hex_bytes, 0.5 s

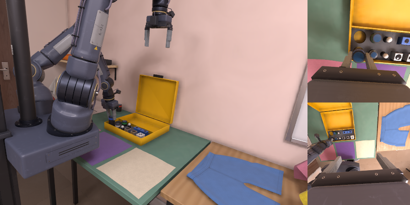R 12 -35 878, 0 100 0, 80 0 -60, 110. L -235 419 1083, 11 98 15, 80 0 -60, 39. Base. Camera 502, 2 27 96, 100 -8 0

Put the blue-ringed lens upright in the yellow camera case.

7FC7FE7FE8008008000007F77FA852800800800B2E800800800
